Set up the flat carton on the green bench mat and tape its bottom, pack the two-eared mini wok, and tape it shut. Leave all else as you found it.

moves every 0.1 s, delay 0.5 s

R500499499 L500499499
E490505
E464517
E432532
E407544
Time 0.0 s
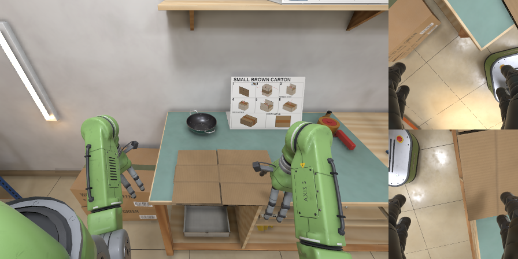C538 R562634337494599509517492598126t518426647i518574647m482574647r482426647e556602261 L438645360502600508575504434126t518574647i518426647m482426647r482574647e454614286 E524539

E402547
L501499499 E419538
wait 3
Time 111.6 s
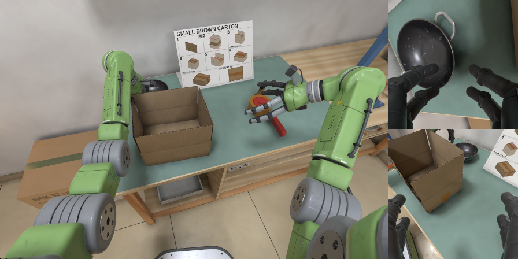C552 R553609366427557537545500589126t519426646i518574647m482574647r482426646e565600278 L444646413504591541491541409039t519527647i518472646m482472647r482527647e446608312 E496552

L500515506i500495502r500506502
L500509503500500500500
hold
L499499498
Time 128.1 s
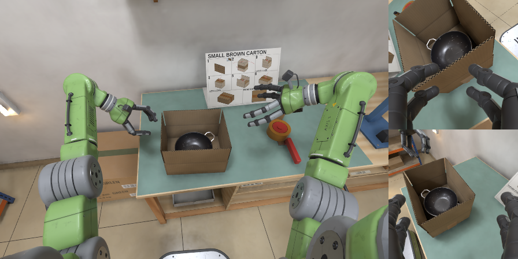C552 R552616367423556532538500592126t519426646i518574647m482574647r482426646e566602280 L457643367570571500464535414040t519528647i518472647m482472647r482528647e436598293 E496552

R489552506502485502500 L501520495486487490500
R485532503501491500500 L508511496491492494500
R481513499501497498500 L516503498496497498500
R478502497501500497500 L521499499499499501500
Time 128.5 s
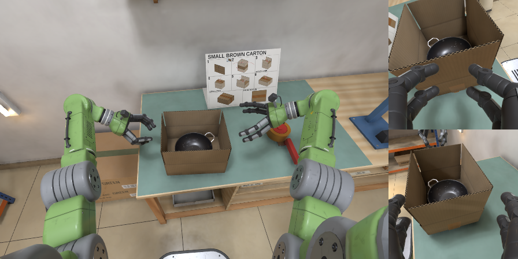C552 R549642370414550511513501599126t519426646i518574647m482574647r482426646e570602291 L456653366582557500489517402040t519528647i518472647m482472647r482528647e432606293 E496552

R479498497 L521498499
R486498498 L514498499
hold
hold
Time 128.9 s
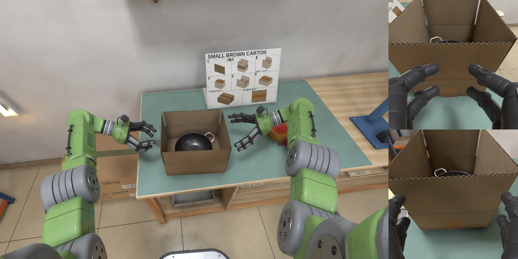C552 R544659371412547495495501600126t519426646i518574647m482574647r482426646e573605305 L458660364588548504505500400040t519528647i518472647m482472647r482528647e430609292 E496552

Rt500502501
R497499499500500499500 L502500499
R489501498500500497500t500503502e492507495 L511502499500500503500
R479504498501501494500t500504502e485514490 L521504500500500506500
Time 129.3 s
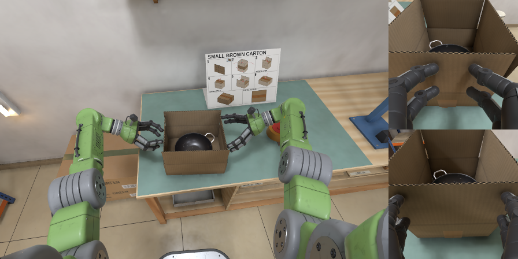C552 R537659371413549495495500600126t518424646i518574647m482574647r482426646e568607304 L465659365587549505505500400040t519528647i518472647m482472647r482528647e434611291 E496552

R473507497501501492500e482516488 L526507500500500508500i500498501e509503498
R472510497501500491500e488508493 L527510500500500510500e517508496
R474515498501500489500t501505502 L526515501500500511500t499500500
R476519498501501488500t501505501 L525519500499500512500
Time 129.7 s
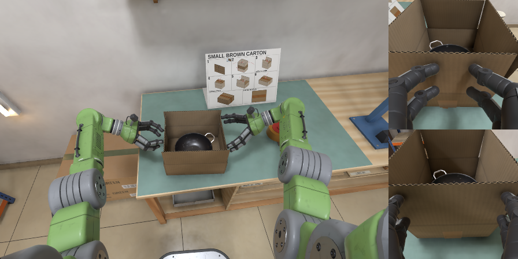C552 R536659371413550495494500600126t518424646i518574647m482574647r482426646e568607304 L465659365587549505505500400039t519528647i518473646m482472647r482528647e434611291 E496552

R477524497501501488500t500500499 L524523500499500512500
R480525498500501490500t500498499r500503502 L520525500499500511500i500501500
R487518498500500493500t500497499 L513519500
Rm500497501r500505503 L505509500500500502500t501500500r500501501
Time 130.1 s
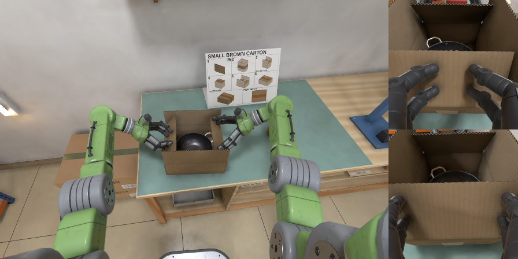C552 R527662371419559495494500600126t518426647i518574647m482574647r482425646e562611300 L475662366580559505505501400040t519528647i518472647m482472646r482528646e440612289 E496552

R498503498r500505502 Lm500499501
Rm500496501 Lr500501501
R501499498500500501500r500506502 L497498498501500499500t500497500i500504500m500502501r500498501
R514485499499501506500e509499501 L485484497501500494500t500495500i500506499m500505500r500495500
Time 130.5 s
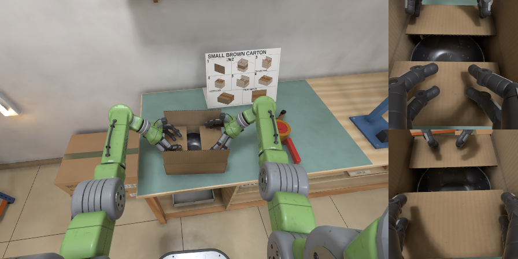C552 R519670371430571496495500600126t519427647i518574647m482576646r482423645e555614298 L483671367570571503505500400040t518528647i518471647m482472646r482527646e445615288 E496552

R526470500499504511500m500496502e517496501 L472469496501500489500t500495500i500506500m500506500
R521466500498511508500e512497500 L475463494503502489500t500495500i500506500m500506500r500494500e485491498
R505471498496519502500m500500501 L487465491506504492500t500495500i500505500m500506500r500495500
R490478495494526496500m500501499r500498499 L499470488507506495500t500495500i500506500m500506500r500495500
